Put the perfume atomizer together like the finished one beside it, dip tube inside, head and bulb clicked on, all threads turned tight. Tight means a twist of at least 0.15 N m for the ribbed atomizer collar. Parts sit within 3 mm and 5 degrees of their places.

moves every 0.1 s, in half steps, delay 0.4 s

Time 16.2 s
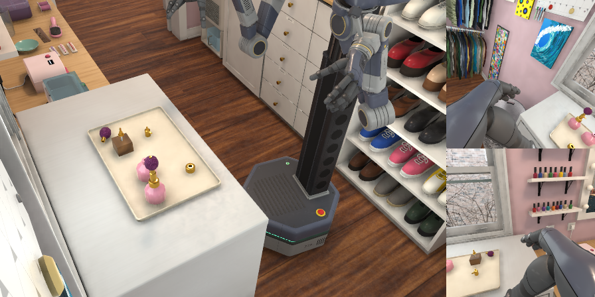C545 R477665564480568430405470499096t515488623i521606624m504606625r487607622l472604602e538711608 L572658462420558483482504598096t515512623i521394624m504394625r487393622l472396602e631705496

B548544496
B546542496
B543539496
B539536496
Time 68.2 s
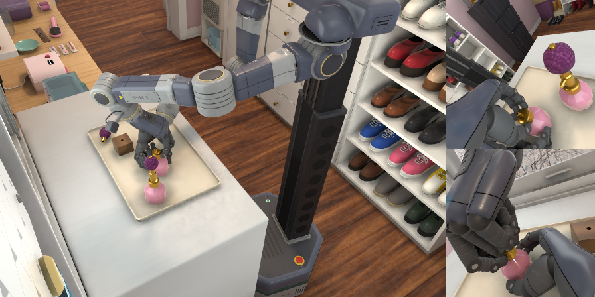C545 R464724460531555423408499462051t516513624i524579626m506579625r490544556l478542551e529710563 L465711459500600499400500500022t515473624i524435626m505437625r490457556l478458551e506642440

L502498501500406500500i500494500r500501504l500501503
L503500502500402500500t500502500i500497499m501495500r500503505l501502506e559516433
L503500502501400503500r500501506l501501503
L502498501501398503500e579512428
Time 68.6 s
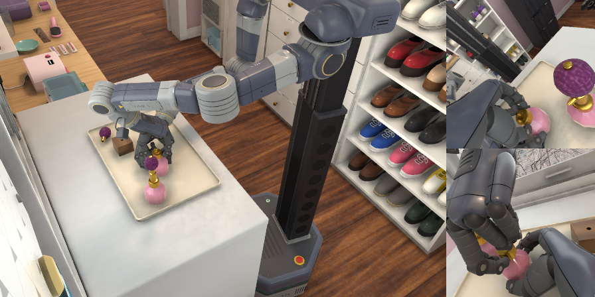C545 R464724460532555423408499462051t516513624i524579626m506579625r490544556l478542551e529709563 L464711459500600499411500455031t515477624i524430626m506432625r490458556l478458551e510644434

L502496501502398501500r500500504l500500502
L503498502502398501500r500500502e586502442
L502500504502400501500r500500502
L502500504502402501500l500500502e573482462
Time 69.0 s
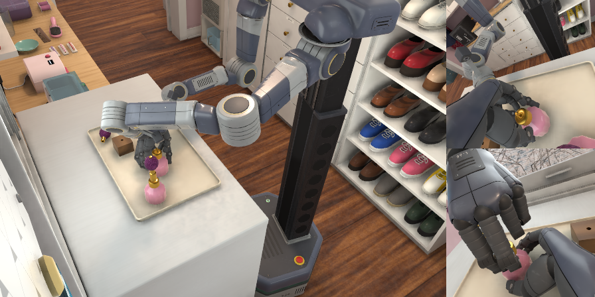C545 R464724460531555423408499462051t516513624i524579626m506579625r490544556l478542551e529710563 L464711458500600499467499406037t515479624i524427625m506427625r490460563l479460556e525647418

L502500504502410501500r500500501
L502498504499420502500e527432484
L502498504500430500500l501501501
L501498503500444500500e491418506
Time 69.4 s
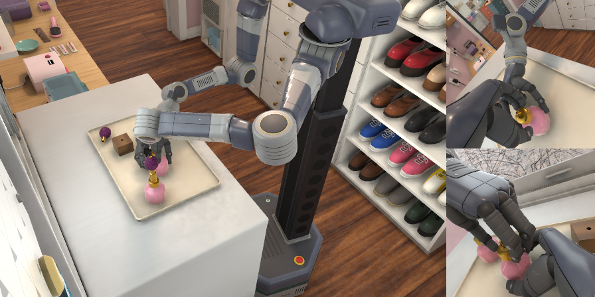C545 R464724460531555423407499462051t516513624i524579626m506579625r490544556l478542551e529710563 L465711458500600499542499409037t515479624i524427625m506427625r490460565l478460558e543645407

L501500503500456500500
L499498504500460500500
L502498504502460501500e477446521
L504500505500458500500e493498503
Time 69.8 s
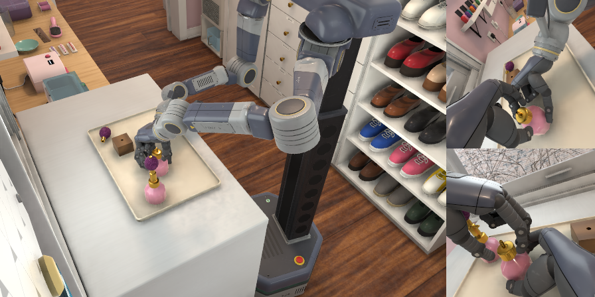C545 R464724460531555423407499462051t516513624i524579626m506579625r490544556l478542551e529710563 L465711458500600499582499443037t515479624i524427625m506427625r490460566l479461560e546629406

L503502507501448498500e508562484
L499498502500438500500e506584484
L497496498499432502500
L497498501499420502500
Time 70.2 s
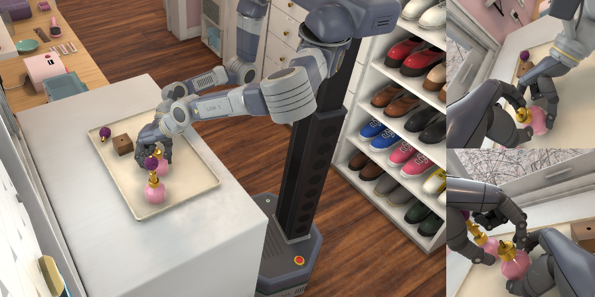C545 R464724460531555423408499462051t516513624i524579626m506579625r490544556l478542551e529710563 L465712459500600499595499470037t515479624i524427625m506427625r490460566l479461560e543620409

L499500502499406502500e436546532
L499500504499400502500
L499498504498398499500e416532555
L501500503498398499500e419522561
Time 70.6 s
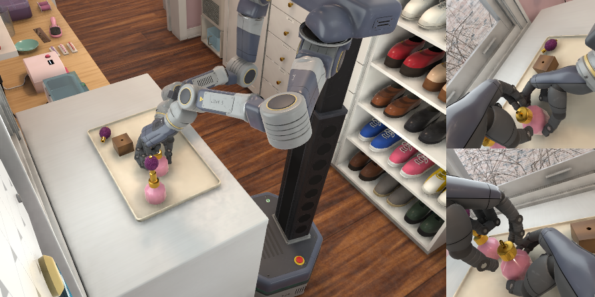C545 R464724460531555423407499462051t516513624i524579626m506579625r490544556l478542551e529710563 L465711458500600500595500531037t515479624i524427625m506427625r490460566l479461560e541636408

L501500503498400499500e425518566
L502500504498404499500
L502500504501410498500e448506557
L503500502501426498500e458476544
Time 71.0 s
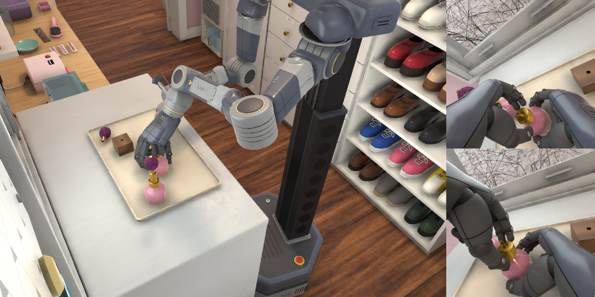C545 R464724460531555423408499462051t516513624i524579626m506579625r490544556l478542551e529709563 L464711458499600500554500584037t515479624i524427625m506427625r490460566l479461560e524643419

L502498501498446499500e471472533
L502498501498472499500
L502498501500492500500
hold
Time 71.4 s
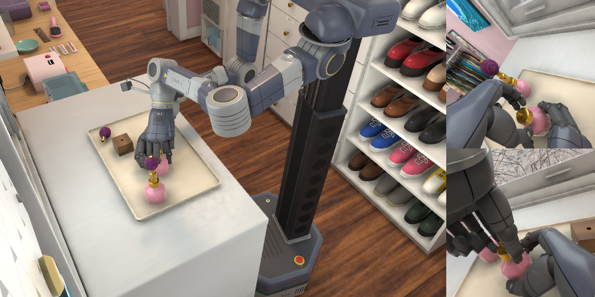C545 R464724460531555423408499462051t516513624i524579626m506579625r490544556l478542551e529710563 L465711459500600500491500600037t515479624i524427625m506427625r490460566l479461560e513644430

hold
Le499494502
Le494478506
Le493466507
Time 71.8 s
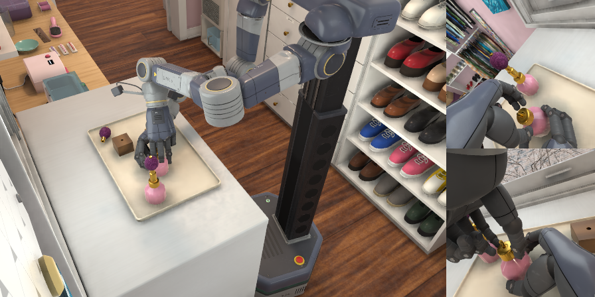C545 R464724460531555423408499462051t516513624i524579626m506579625r490544556l478542551e529710563 L465711459500600500478500598037t515479624i524427625m506427625r490460566l479461560e511642433

Le493470507
hold
hold
hold
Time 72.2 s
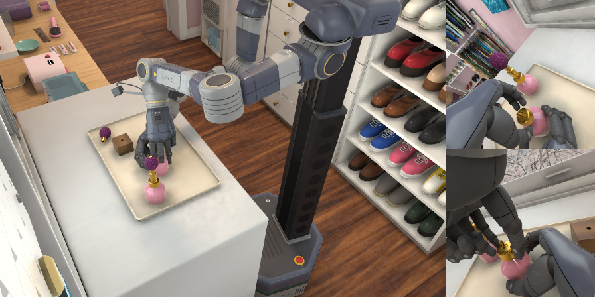C545 R464724460531555423408499462051t516513624i524579626m506579625r490544556l478542551e529709563 L465711459500600500478500598037t515479624i524427625m506427625r490460566l479461560e510638433

hold
Lt500495500i500504500m500505500
hold
L499498502t500495500i500504500m500505500
Lt500496500i500504500m500505500
Lt500496500i500504500m500505500
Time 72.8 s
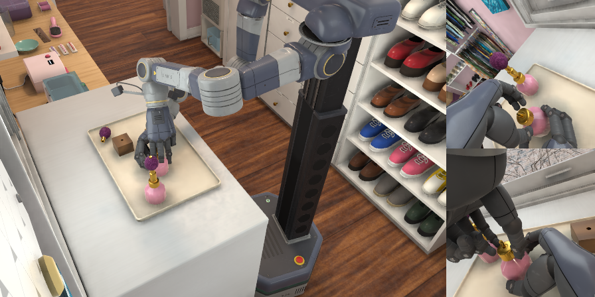C545 R464724460531555423408499462051t516513624i524579626m506579625r490544556l478542551e529710563 L465711459500600500478500598037t515479624i524427625m506427625r490460566l479461560e510636434

L502500501500504500500t500501500i500504500m500505500
L502500501500522500500i500504500m500501500
L502500501500544500500t500497499i499500500m500501499e514478483
Re500502500 L502500501502568501500t500490498i499502499m500504498r500500499l500500499
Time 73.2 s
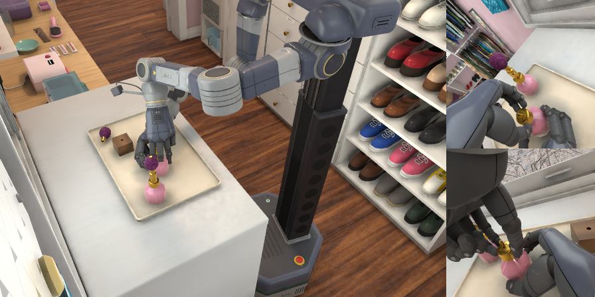C545 R464724460531555423408499462051t516513624i524579626m506579625r490544556l478542551e529710563 L464711459500600500478500598026t515474625i524433625m506434625r490460566l479461560e510636434

L502498501500588500500t501484496i499505498m499507497r500500497l500500497
L500498500500598500500t500487497l501500497
L502498501500602500500t500487497i499506499r500500497e558468445
L502498501502600501500t500486497r500500497l501499497e566462448
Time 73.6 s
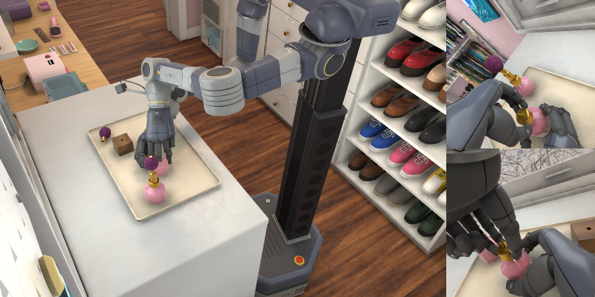C545 R464724460531555422407499462051t516513624i524579626m506579625r490544556l478542551e529711563 L464712459500600500502500600024t515474624i524435625m506435625r490460566l479461560e513631430

L502498501502594501500t500485495i499507498m500507497
L502498501499576502500t500483495i499508498m500508497r500500497e558476464
L502498501499556502500r500500497l500500498
L501498503502530501500l500500498
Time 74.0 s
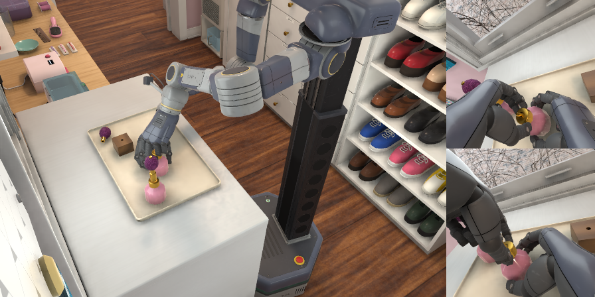C545 R464724460531555423408499462051t515513624i524579626m506579625r490544556l478542551e529709563 L464711459500600500570500571021t516472624i524435625m506436625r490460563l479461557e525624419

Li499509497r500499497l500500498
L499498502500500500500t499487496i499508497m500508497l500499498
hold
Lt499490498i499506499m501506498r500499499
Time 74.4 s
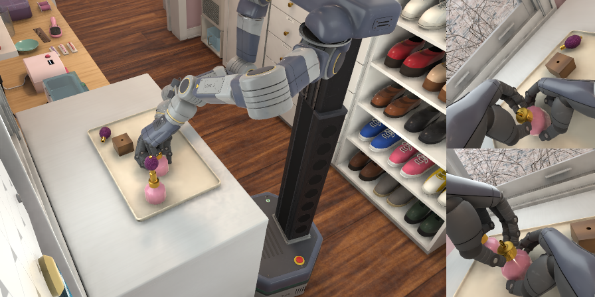C545 R464724460531555423408499462051t516513624i524579626m506579625r490544556l478542551e529710563 L465711459500600499596500526021t516471624i524435625m505436625r490460559l479460554e534620413

Lt499489497i499505499l500499499e507524490
Lr499498499e520554477
Le527570474
Le524576482
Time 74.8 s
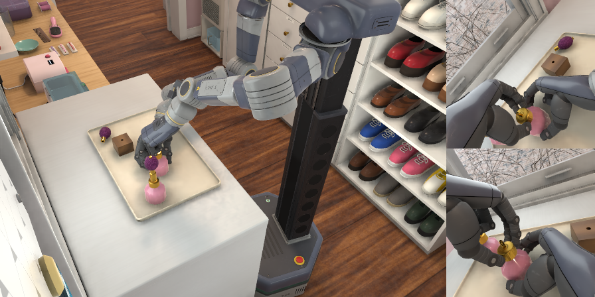C545 R464724460531555423407499462051t516513624i524579626m506579625r490544556l478542551e529710563 L464712459500600500597500525021t515472624i524435625m506436625r490459557l479459551e534620413

Le526578486
Le525574491
Le524574497
Le516558501
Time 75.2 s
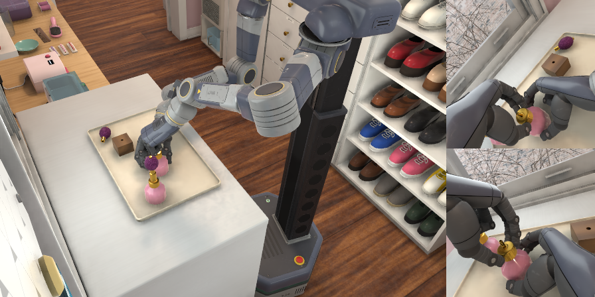C545 R464724460531555423407499462051t516513624i524579626m506579625r490544556l478542551e529710563 L464711459500600500597500525021t515472624i524435625m507436625r490457556l478458551e539634409

hold
hold
hold
Lt500492498i499504499m500504498
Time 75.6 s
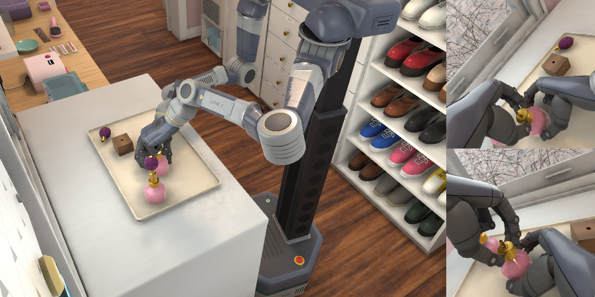C545 R464724460531555423407499462051t516513624i524579626m506579625r490544556l478542551e529710563 L464711459500600500597500526021t515472624i524435625m507436625r490457556l478458551e544650408

L501498503500496500500t500498500i500501500m500501500
L501498503500478500500t500501500i500499500m500499500
L502498501500456500500t500502500i500498500m500498500
L501500503500430500500t500503500i500496500m500497500
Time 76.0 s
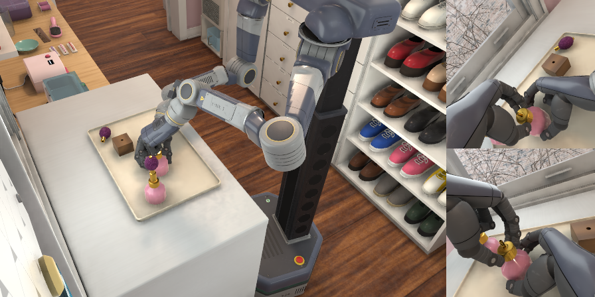C545 R464724460531555423408499462051t516513624i524579626m506579625r490544556l478542551e529710563 L464711459500600500597500526022t515472624i524435625m507436625r490457556l478458551e544650408

L501500503500412500500t500504500i500495500m500495500e425528551
L501500503500404500500t501506500i500495500m500493500r500501502l500501501
L501500503498406499500t501503500i500496500r500502506l501502505e431532564
L502500504499422497500r500501505l500502504e443512553
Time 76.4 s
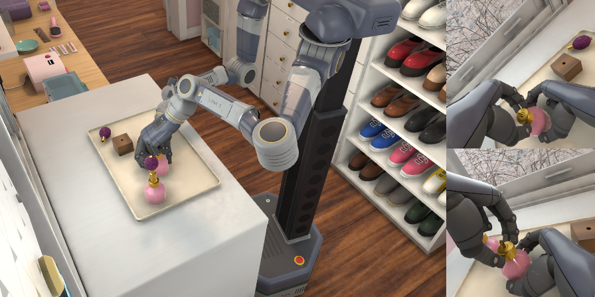C545 R464724460531555423407499462051t516513624i524579626m506579625r490544556l478542551e529710563 L464711458500600500583500555027t514475624i524433625m507434625r490457556l478458551e537655412

L502500504498442499500r500501503l501501506e457490536
L502498501500468500500r500502503
L502498501500490500500r500502504l501501504
Ll500500502
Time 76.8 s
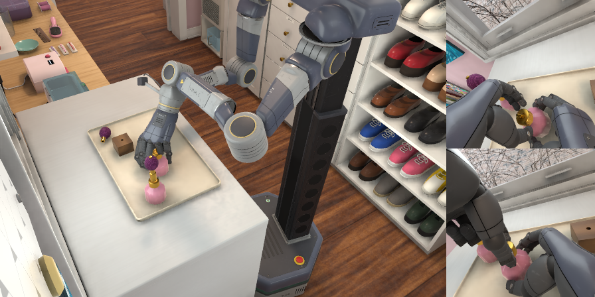C545 R464724460532555423408499462051t516513624i524579626m506579625r490544556l478542551e529710563 L464711459500600500530500595037t515479624i524427625m507427625r490459560l478460554e523660425

L502500501r500500502
Lt500496500i500504500m500504500r500499502l500500501
Lt500495500i500505500m500505500e497488498
Lt500495500i500505500m500505500
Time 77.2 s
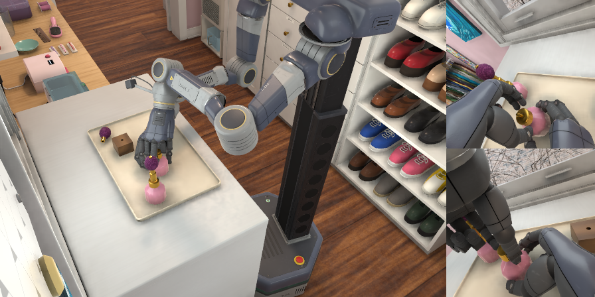C545 R464724460531555423408499462051t516513624i524579626m506579625r490544556l478542551e529710563 L464711459500600500516500599037t515479624i524427625m507427625r490461565l479461559e520659427

Lt500496500i500505500m500505500e495480497
L503500502t499496500i500505500m500505500
Lt499500500i500505500m500505500e496484499
L502500501500504500500i500501500m500503500e494476498
L502500501500522500500t500493498i499503499m499503499r500500499l500500499e503470488
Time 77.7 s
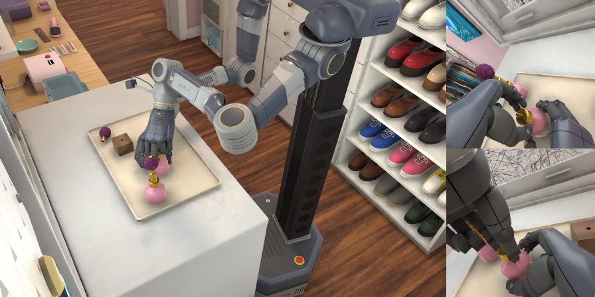C545 R464724460531555423408499462051t516513624i524579626m506579625r490544556l478542551e529710563 L464711459500600500516500599028t516475624i524432625m507432625r490460566l478461560e519656427

L503500502501542498500t501485496i499506498m499505497r500500497l501500497
L502500501501564498500e537476459
L502500501500582500500i499507498m500505498r500500497
L502498501500592500500r500500497l501499497
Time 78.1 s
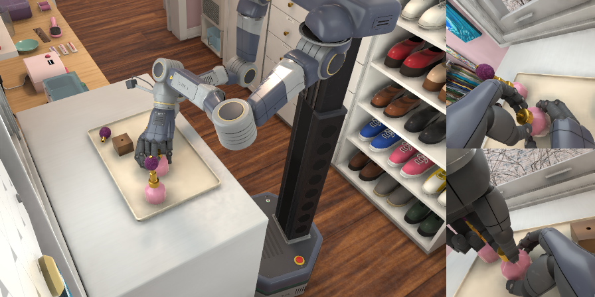C545 R464724460531555423408499462051t516513624i524579626m506579625r490544556l478542551e529710563 L464712459500600500520500598024t515474625i524435626m507435626r490460566l478461560e519651425

L502498501502598501500t500487497i499507498
L502498501502602501500t501485496i499508498m500507498r500500497e584470450
L503498502502598501500t501483495i499509497r500500497l500500498
L503500502502586501500i498510497m500508497l500500498e553456475
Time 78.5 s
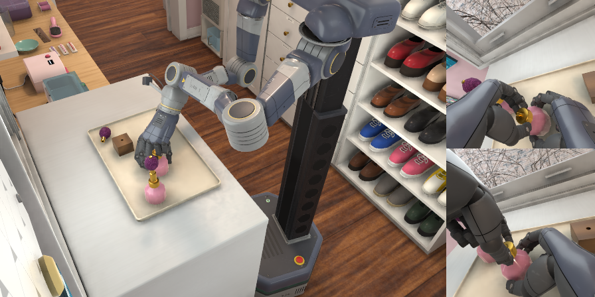C545 R464724460531555423408499462051t516513624i524579626m506579625r490544556l478542551e529710563 L465712459501600500567500574021t516472624i524435625m506436625r490460563l479461557e530646415

L502500504502574501500r500499497l500500498
L502500504501568498500l500499498
L501498503501560498500
L499498502502554501500e499484502
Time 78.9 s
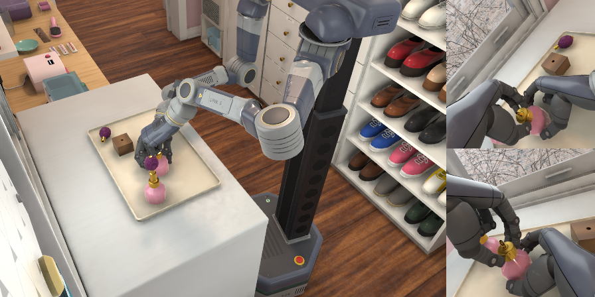C545 R464724460531555423408499462051t516513624i524579626m506579625r490544556l478542551e529710563 L465712459501600499600500509021t516471624i524435625m506435625r490460559l479460554e545638406

L499498502502550501500r500499499l500499499
L502498501500552500500t500490497i499508498m500506498
L501498503500562500500r500499499
L501498503500570500500r499498499e484566509
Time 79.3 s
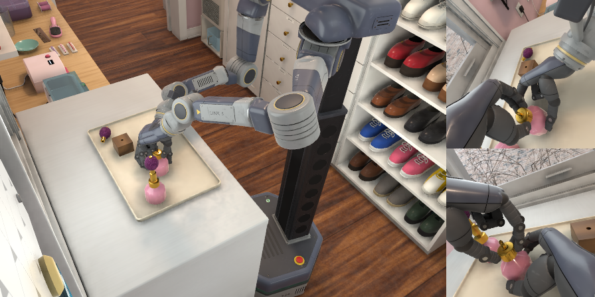C545 R464724460532555423408499462051t516513624i524579626m506579625r490544556l478542551e529710563 L465712459501600499592499460021t515471624i524435625m506435625r490459557l479459552e547630406

L501498503500578500500t500489497
L501498503500590500500e442536529
L502498501500598500500
L501498503500602500500e411506551
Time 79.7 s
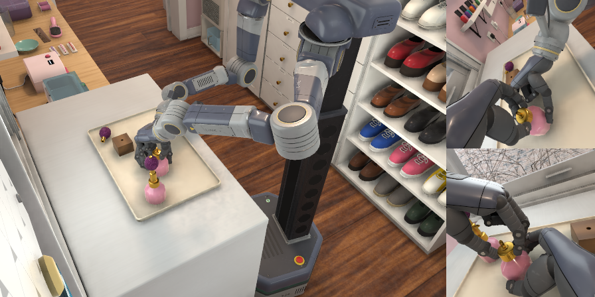C545 R464724460531555423408499462051t516513624i524579626m506579625r490544556l478542551e529710563 L465712459500600500567500425021t515472624i524435625m506436625r490458556l478458551e547643406

L502498504500602500500
L503498502499602502500t500487497e408486566
L502500501497602501500t501485496m500506497
L502498501498600499500t501483495i499509497m500507497
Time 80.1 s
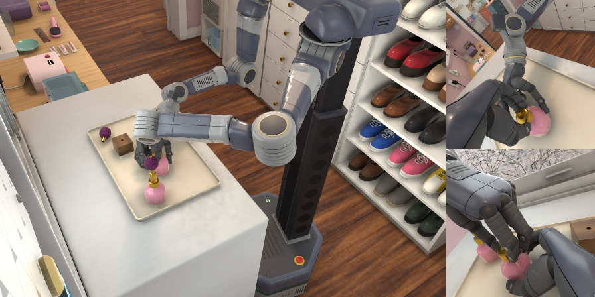C545 R464724460531555423408499462051t516513624i524579626m506579625r490544556l478542551e529710563 L464712459500600500504500400021t515472624i524435625m506436625r490457556l478458551e532649414

L502498501498598499500t501483495e436482575
L503498499497596501500
L503498499497586501500
L503498499498568499500
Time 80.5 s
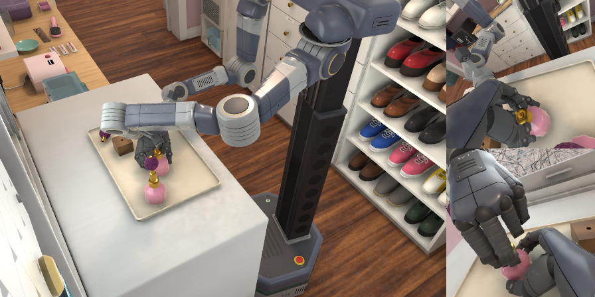C545 R464724460531555423408499462051t516513624i524579626m506579625r490544556l478542551e529710563 L464712459500600500433500426021t515472624i524436625m506436625r490457556l478458551e514647429

L503498499500546500500e487486520
L503498499500522500500
hold
hold
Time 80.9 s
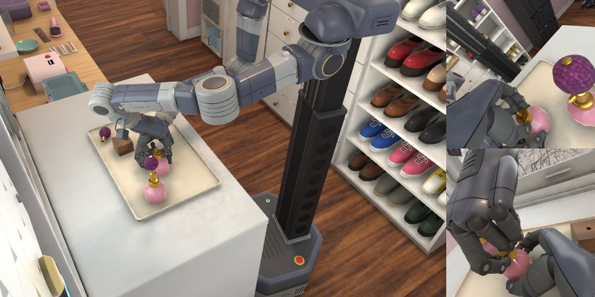C545 R464724460531555423408499462051t516513624i524579626m506579625r490544556l478542551e529710563 L465712459500600500401500490021t515472624i524436625m506436625r490457556l478458551e507644439

hold
hold
hold
L504496501
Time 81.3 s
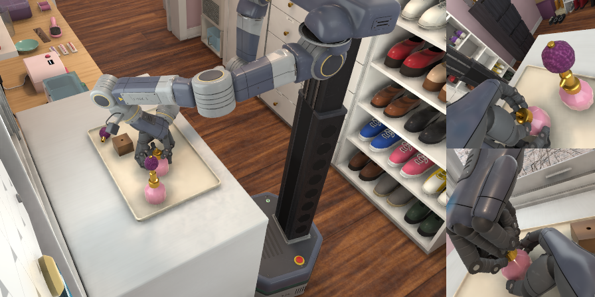C545 R464724460531555423408499462051t516513624i524579626m506579625r490544556l478542551e529710563 L465712459500600500400500500021t515472624i524436625m506436625r490457556l478458551e506642440

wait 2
Lt501485496i498508498m500506498
L503498499500496500500t500494499i499503499m500503499
L503498499500480500500t500501500i500499500m500499500
L504498501500460500500t500502500i500498500m500498500
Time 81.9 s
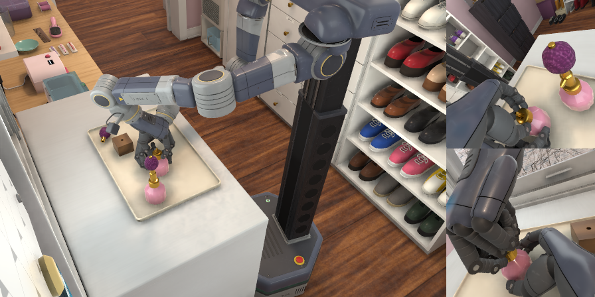C545 R464724460532555423408499462051t516513624i524579626m506579625r490544556l478542551e529710563 L465712459500600500400500499021t515472624i524436625m506436625r490457556l478458551e506642440

L502498501500436500500t501503500i500497500m500497500
L502498501499416502500t501503500i500496500m500496500e528512458
L503500499499406502500t501505500i500494500m500494500r500501504l500501503
L503500499500402500500t500504500i500495500m500495500e555514436
L502498501502400501500t500502500i500496500r500502507l501502506
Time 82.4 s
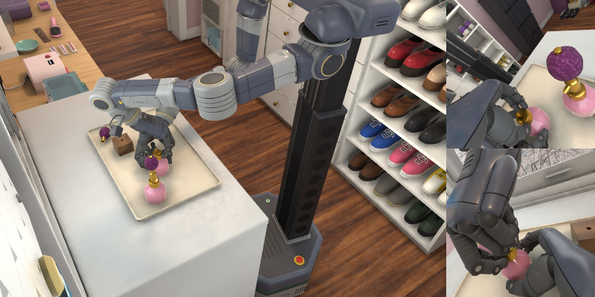C545 R464724460532555423408499462051t516513624i524579626m506579625r490544556l478542551e529710563 L465712459500600500403500477025t514475624i524435625m506435625r490457556l478458551e509644437

L501498503502398501500m500498500r500500504l500501503e581510429
L503500502500398500500r500499503l500500503
L503498502500400500500r500500502l500500502
L501498503500400500500r500500502e584496453
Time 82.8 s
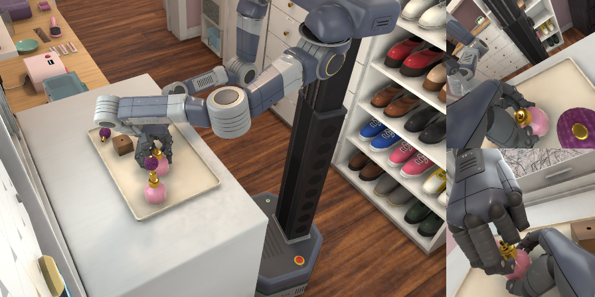C545 R464724460532555423408499462051t516513624i524579626m506579625r490544556l478542551e529710563 L465712458500600499442499419036t515479624i524428625m506428625r490458559l478459554e521647422

L501498503500400500500
L502498504501410503500r500501501l501500501e558462471
L502500504501422503500r500501501e527436484
L501500503500432500500
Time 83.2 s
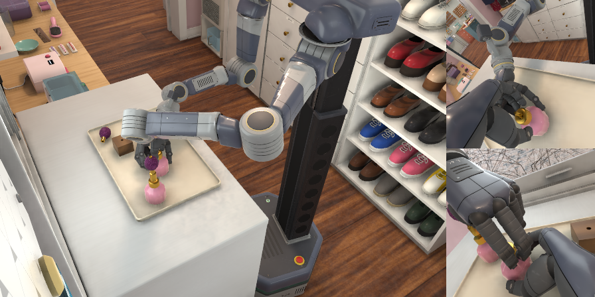C545 R464724460532555423408499462051t516513624i524579626m506579625r490544556l478542551e529710563 L465712458501600499516499401037t515479624i524427625m506427625r490458563l478460558e540648409

L501500503500442500500r500501501l500501501e489420505
L501500503500450500500
L501498503500456500500e476440518
L502498504500456500500e486480510
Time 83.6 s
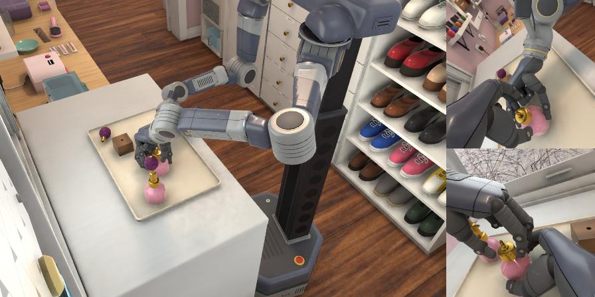C545 R464724460532555423408499462051t515513624i524579626m506579625r490544556l478542551e529709563 L465712458500600499577499436037t515479624i524427625m506427625r490459565l479460559e547635405

L501500506500452500500
L499498502500444500500
L499498502500438500500
L499498502499430502500e474550507
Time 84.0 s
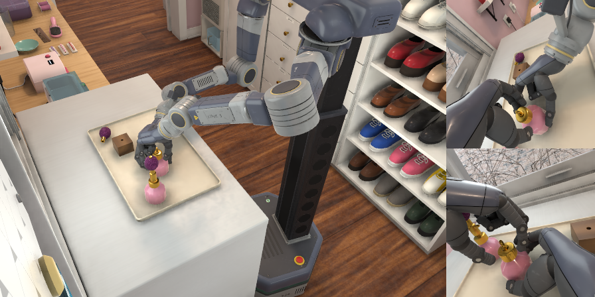C545 R464724460532555423408499462051t516513624i524579626m506579625r490544556l478542551e529710563 L465712458501600499592499462037t515479624i524427625m506427625r490460566l478461560e544623408

L499498502499416502500
L499500502500404500500e431540536
L499500502500398500500
L501500503498400499500e419536557
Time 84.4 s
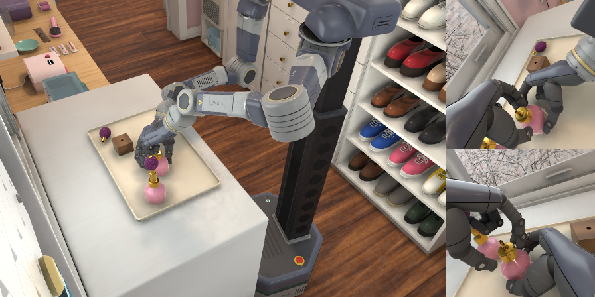C545 R464724460531555423408499462051t516513624i524579626m506579625r490544556l478542551e529710563 L465712459501600500600499505037t515479624i524427625m506427625r490460566l478461560e541632408

L501500503498404499500
L501500503498414499500
L502500504499432497500e458526544
L503500502498454499500
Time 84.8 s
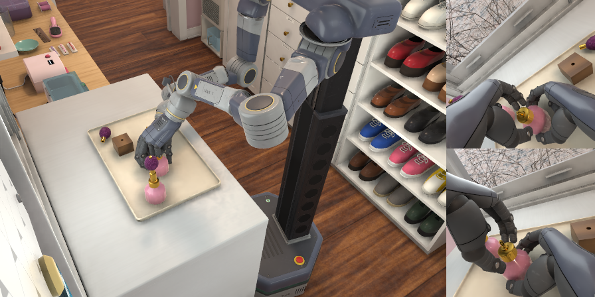C545 R464724460531555423408499462051t516513624i524579626m506579625r490544556l478542551e529710563 L465712459500600501571500570037t515479624i524427625m506427625r490460566l478461560e526641417

L502500501498478499500
hold
hold
hold
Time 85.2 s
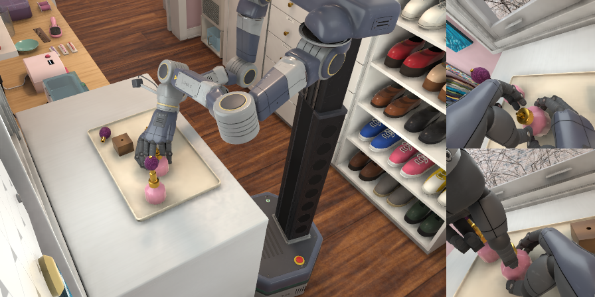C545 R464724460532555423408499462051t516513624i524579626m506579625r490544556l478542551e529710563 L465712459500600500521500598037t515479624i524427625m506427625r490460566l478461560e517647426

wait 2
L499500502
hold
L501500503
hold
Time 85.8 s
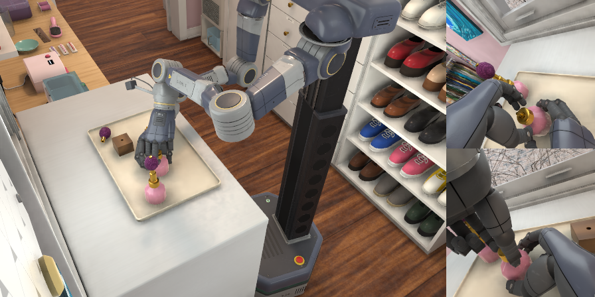C545 R464724460532555423408499462051t516513624i524579626m506579625r490544556l478542551e529710563 L465712459501600500515500599037t515479624i524427625m506427625r490460566l478461560e517647427

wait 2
Lt500495500i500505500m500505500
L502498501502500501500
Lt500495500m500505500
Lt500496500i500505500m500505500
L501498503t500496500i500505500m500505500
